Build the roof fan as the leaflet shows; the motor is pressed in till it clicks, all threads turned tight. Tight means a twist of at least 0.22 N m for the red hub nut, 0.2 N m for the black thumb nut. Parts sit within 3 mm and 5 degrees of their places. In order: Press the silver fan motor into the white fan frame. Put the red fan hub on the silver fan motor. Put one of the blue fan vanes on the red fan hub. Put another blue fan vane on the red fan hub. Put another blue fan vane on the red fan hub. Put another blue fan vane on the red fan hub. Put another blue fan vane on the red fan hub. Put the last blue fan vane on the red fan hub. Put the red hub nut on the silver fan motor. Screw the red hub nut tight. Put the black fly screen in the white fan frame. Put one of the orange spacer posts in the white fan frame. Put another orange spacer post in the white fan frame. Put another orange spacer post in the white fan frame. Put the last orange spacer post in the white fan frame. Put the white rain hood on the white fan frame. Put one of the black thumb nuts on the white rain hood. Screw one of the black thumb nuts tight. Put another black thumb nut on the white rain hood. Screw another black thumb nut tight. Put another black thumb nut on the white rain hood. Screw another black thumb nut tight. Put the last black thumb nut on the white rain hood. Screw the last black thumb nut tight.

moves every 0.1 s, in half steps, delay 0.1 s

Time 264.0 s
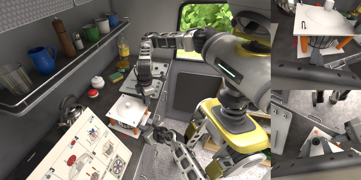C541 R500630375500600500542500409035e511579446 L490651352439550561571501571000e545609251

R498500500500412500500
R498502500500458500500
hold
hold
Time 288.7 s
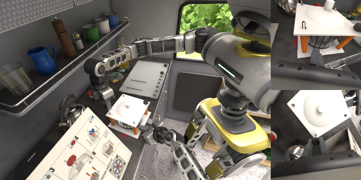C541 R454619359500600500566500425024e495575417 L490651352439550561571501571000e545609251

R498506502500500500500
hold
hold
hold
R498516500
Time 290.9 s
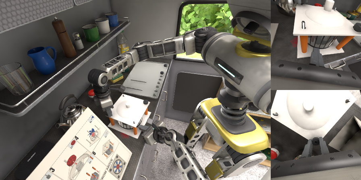C541 R454630360500600500528500404024e496580417 L490651352439550561571501571000e545609251

R498502500500612500500
R498502500500610500500
R498502500500610500500
R498502500500612500500e502508498
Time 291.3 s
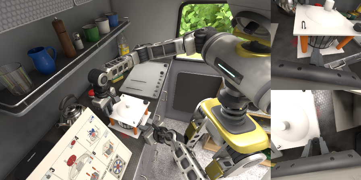C541 R454630360500600500448500415024e497583417 L490651352439550561571501571000e545609251

R498502500500612500500
R498502500500612500500
R498502498500612500500
R498502498500610500500
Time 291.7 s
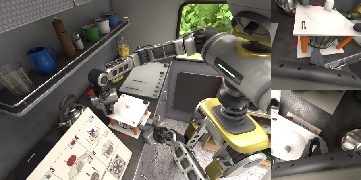C541 R454630360500600500402500482024e498586416 L490651352439550561571501571000e545609251

R498502498500610500500
R498502500500612500500
R498502500500612500500e504510496
R498502500500612500500
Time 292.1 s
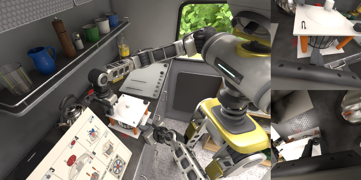C541 R454630360500600500421500561024e499589414 L490651352439550561571501571000e545609251

R498502500500612500500
R498502500500612500500
R498502500500610500500e500500500
R498502500500610500500
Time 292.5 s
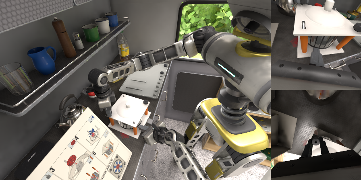C541 R454630360500600500492500600024e500593413 L490651352439550561571501571000e545609251

R498502500500612500500e498496502
R498502500500612500500
R498502500500612500500e498498502
R498502500500604500500e498496502
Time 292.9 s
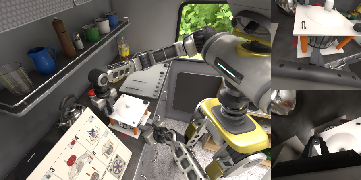C541 R454630360500600500568500573024e500592413 L490651352439550561571501571000e545609251

R498502500500564500500
R498502500500524500500
hold
hold
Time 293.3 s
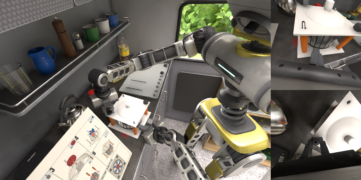C541 R454630360500600500591500541024e499592413 L490651352439550561571501571000e545609251

R498502500500500500511
hold
hold
hold
R498502500500492500500
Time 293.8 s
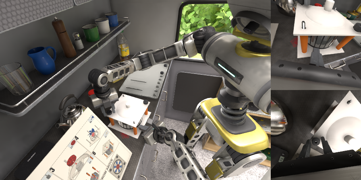C541 R454630360500600500591500540035e499592413 L490651352439550561571501571000e545609251

R498502500500454500500
R498500500500414500500
R498498500500394500500
R500500500500390498500e495480510
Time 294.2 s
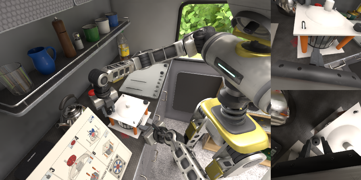C541 R454630360499600500573500568035e499591414 L490651352439550561571501571000e545609251

R500500502500390500500
R498500502500392500500
R498502500500390500500
R498502500500390500500
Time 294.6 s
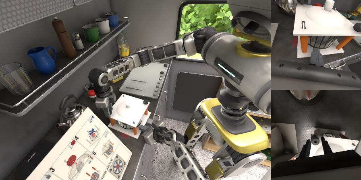C541 R454630360500600500500500600035e498587416 L490651352439550561571501571000e545609251

R500502500500390500500
R498500500500390500500e494482504
R498500500500392500500
R498502500500392500500
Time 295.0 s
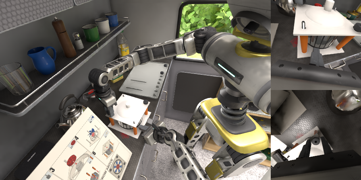C541 R454630360500600500426500567035e497584417 L490651352439550561571501571000e545609251

R498502498500390500500
R498502500502390500500
R498500500500390500500
R498502500500390500500e499484506
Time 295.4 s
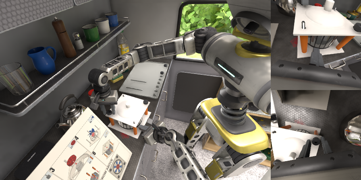C541 R454630360500600500400500492035e497582417 L490651352439550561571501571000e545609251

R498502500500392500500
R498500500500392500500
R498502500500390500500
R498502500500390500500
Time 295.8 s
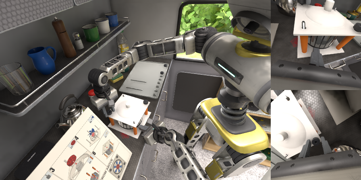C541 R454630360500600500438500422035e496579418 L490651352439550561571501571000e545609251

R498502500500390500500
R498502500500398500465
R500502500500436500500
hold
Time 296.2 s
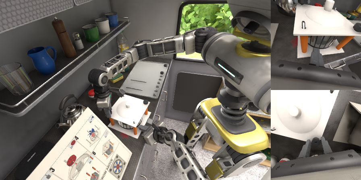C541 R454630360500600500514500401030e496578418 L490651352439550561571501571000e545609251

hold
R498500500500508500500
R498500500500546500500e500496502
R498500500500586500500
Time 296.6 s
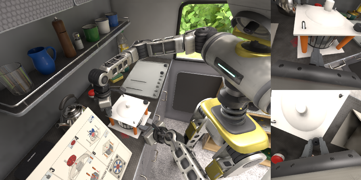C541 R454630360500600500521500402023e496578418 L490651352439550561571501571000e545609251

R498500500500606500500
R498500500500610500500
R498500502500610500500
R498500502500608500500
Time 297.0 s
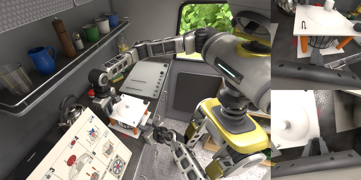C541 R454630360500600500451500413023e496579418 L490651352439550561571501571000e545609251

R498500502500608500500e502506500
R498500500500610500500
R500500500500610500500
R500500500500610500500
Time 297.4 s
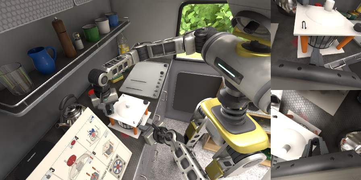C541 R454630360500600500403500476023e497581417 L490651352439550561571501571000e545609251

R500500500500610500500e502506500
R500500500500610500500
R500500500500610500500
R500500500500610500500
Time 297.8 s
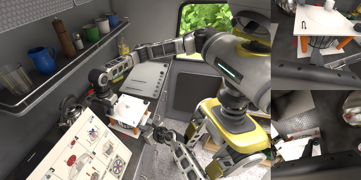C541 R454630360500600500417500555023e497583417 L490651352439550561571501571000e545609251

R500500500500608500500
R500500500500608500500
R500500500500610500500e502508498
R500500500498610500500
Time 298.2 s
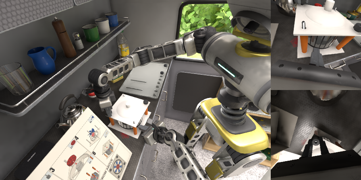C541 R454630360500600500483500599023e498587416 L490651352439550561571501571000e545609251

R500500500498610500500
R500500500500610500500
R500500500498610500500
R500500500498602500500
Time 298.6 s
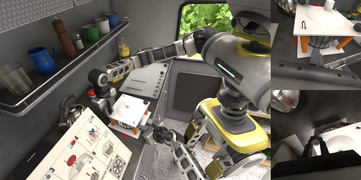C541 R454630360500600501561500579023e499590414 L490651352439550561571501571000e545609251

R500500500500564500500
hold
hold
hold
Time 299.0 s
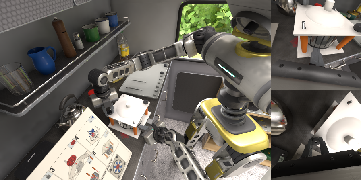C541 R454630360500600500591500541023e500592413 L490651352439550561571501571000e545609251

R500500500500500500512
hold
hold
hold
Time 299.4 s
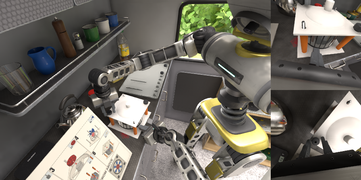C541 R454630360500600500591500540035e500592413 L490651352439550561571501571000e545609251

R498502500500474500500
R498502500500428500500e495484508
R498502498500396500500
R498502500500388500500
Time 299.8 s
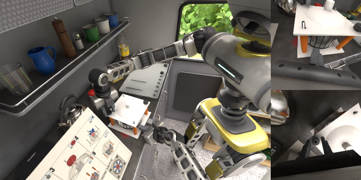C541 R454630360500600500572500570035e499591414 L490651352439550561571501571000e545609251

R498500500500386500500
R498500500500386500500
R498502500500386498500
R498502500500386500500e495480506
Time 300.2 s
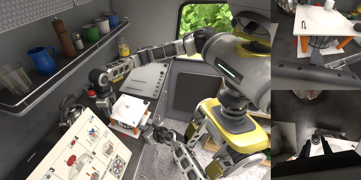C541 R454630360500600500495500600035e498588416 L490651352439550561571501571000e545609251

R498502500500386500500
R498500500500386500500
R498502500500386500500
R498502500500384500500
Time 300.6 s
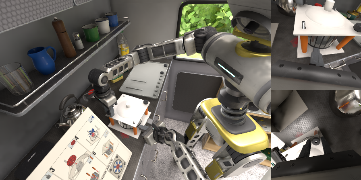C541 R454630360500600500421500561035e497584417 L490651352439550561571501571000e545609251

R500500500500384500500
R498500500500386500500
R498502500500386500500e496486502
R498502500500386500500
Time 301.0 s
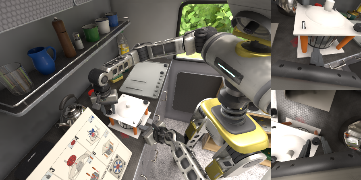C541 R454630360500600500402500480035e497582417 L490651352439550561571501571000e545609251

R498502500500386500500
R498502500500386500500
R498500500500386500500
R498500500500386500500e498486504
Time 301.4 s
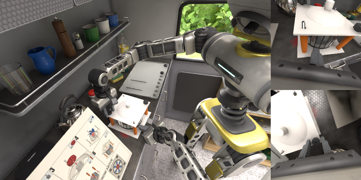C541 R454630360500600500451500413035e496580418 L490651352439550561571501571000e545609251

R498502500500386500500
R498502500500386500500
R500502500500410500465
R500502500500456500500
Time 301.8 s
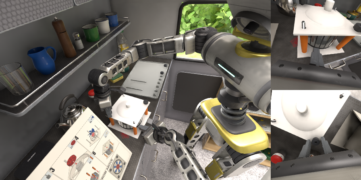C541 R454630360500600500532500405035e496578418 L490651352439550561571501571000e545609251

hold
hold
R498502500500526500500
R498502500500572500500
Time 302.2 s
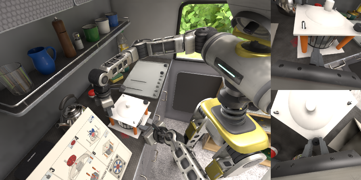C541 R454630360500600500540500408023e496577418 L490651352439550561571501571000e545609251

R498502500500604500500e500504498
R498502500500612500500
R498502500500614500500
R498502500500614500500
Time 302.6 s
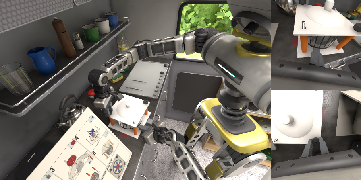C541 R454630360500600500467500406023e496578418 L490651352439550561571501571000e545609251

R498502500500614500500
R498502502500616500500e502506502
R498502502500616500500
R498502502500614500500
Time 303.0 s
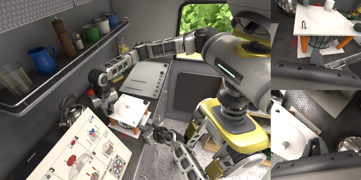C541 R454630360500600500407500464023e496581417 L490651352439550561571501571000e545609251

R498502502500614500500
R500502500500614500500
R500502500500614500500
R500502500500614500500e502508498
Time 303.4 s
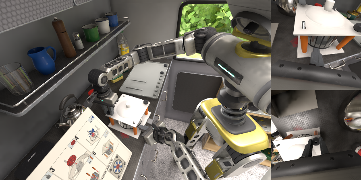C541 R454630360500600500412500547023e497583417 L490651352439550561571501571000e545609251

R500502500500616500500
R500502500500614500500
R500502500500614500500
R500502500500614498500
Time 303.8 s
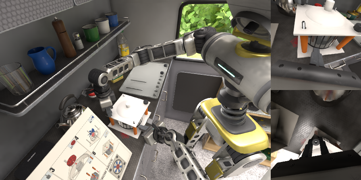C541 R454630360500600500478500598023e498586416 L490651352439550561571501571000e545609251

R500502500500614498500e501510494
R500502500500614498500
R500502500500614498500
R500502498500616498500
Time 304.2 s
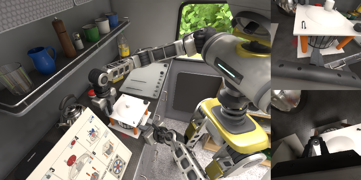C541 R454630360500600500559500580023e499589415 L490651352439550561571501571000e545609251

R500502498500590498500
R500502498500542498500
R500502498500510498500
hold
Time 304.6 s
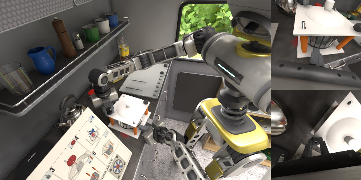C541 R454630360499600500591500541023e499592414 L490651352439550561571501571000e545609251

hold
R500502498500500498512
hold
hold
hold
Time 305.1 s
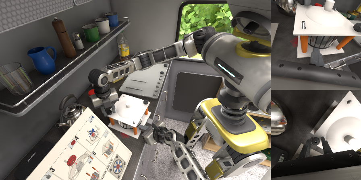C541 R454631360500600500592500540035e499592413 L490651352439550561571501571000e545609251

R498500500500474500500
R498500500500428500500
R498500500500396500500e495480512
R498502500500388500500
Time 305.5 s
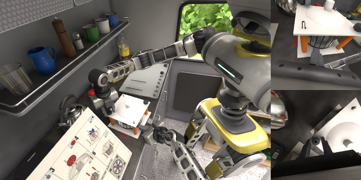C541 R454630360500600500579500562035e499591414 L490651352439550561571501571000e545609251

R498502502500386500500
R498502500500386500500
R498500500500386500500
R498500500500386498500
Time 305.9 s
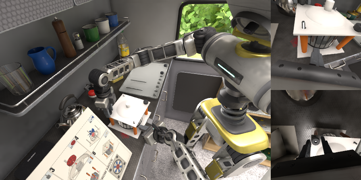C541 R454631360499600500506500600035e498587416 L490651352439550561571501571000e545609251

R498502500500386498500e497482506
R498502500500386500500
R498502500500386500500
R500500500500386500500
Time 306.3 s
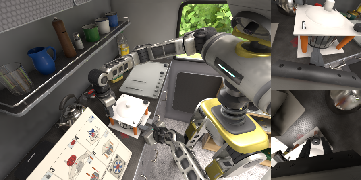C541 R454631360500600500428500570035e497584417 L490651352439550561571501571000e545609251

R498502500500386500500
R498502500500386500500
R498500500500386500500e496482504
R498502500500386500500
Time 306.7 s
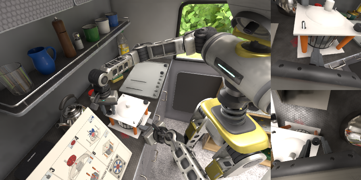C541 R454631360500600500400500491035e497582417 L490651352439550561571501571000e545609251

R498502500500386500500
R498502500500386500500
R498502500500386500500
R498502500500386500500
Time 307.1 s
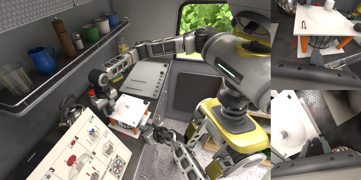C541 R454630360500600500442500419035e496579418 L490651352439550561571501571000e545609251

R498500500500386500500
R500500500500386500500e498486504
R500500500500412500465
R498502500500458500500
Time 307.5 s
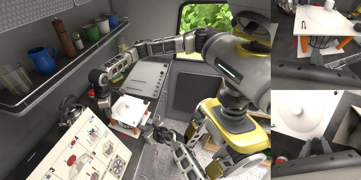C541 R454630360500600500523500403035e496577418 L490651352439550561571501571000e545609251

hold
hold
R498502500500526500500
R498502500500570500500
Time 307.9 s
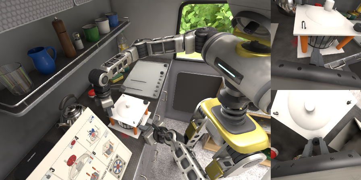C541 R454630360500600500541500409023e496577418 L490651352439550561571501571000e545609251

R498502500500602500500
R498502500500614500500
R498502500500614500500
R498502500500614500500e502506500
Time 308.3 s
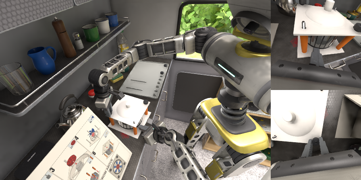C541 R454630360500600500476500403023e496579418 L490651352439550561571501571000e545609251

R498502500498614500500
R498502502500614500500
R498502502500614500500
R498502502500614500500e502508500
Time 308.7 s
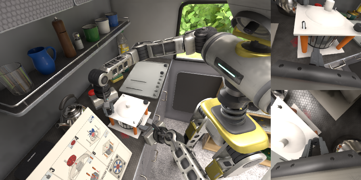C541 R454630360500600500411500455023e497581418 L490651352439550561571501571000e545609251

R498502500500614500500
R498502500500616500500
R500502500500614500500
R500502502500614500500e502508500
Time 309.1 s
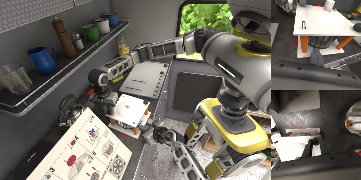C541 R454630360500600500408500538023e497583417 L490651352439550561571501571000e545609251

R500502500500614500500
R500502500500614498500
R500502500500614498500
R500502500500614500500
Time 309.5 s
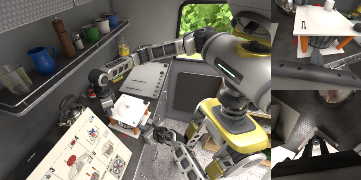C541 R454631360500600500468500595023e498586416 L490651352439550561571501571000e545609251

R500502500500614500500
R500502500500614500500e504512496
R500502498498614500500
R500502498498614500500
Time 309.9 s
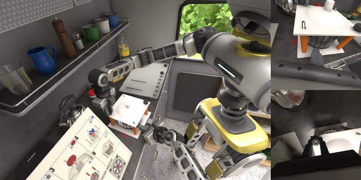C541 R454631360500600501551500586023e499589415 L490651352439550561571501571000e545609251

R500502498498588500500
R500502498498542500500
hold
hold
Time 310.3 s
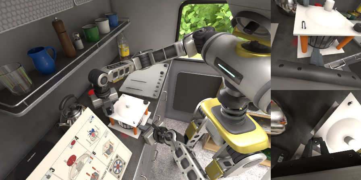C541 R454631360500600500591500541023e499592414 L490651352439550561571501571000e545609251

R500502498500500500512
hold
hold
hold
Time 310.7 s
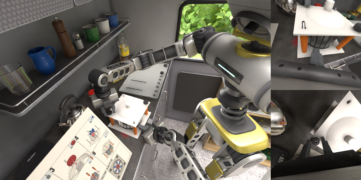C541 R454631360500600501592500540035e499592413 L490651352439550561571501571000e545609251

R498502500498492500500
R498500500500452500500
R498500500500410500500e495482508
R498502500500392500500
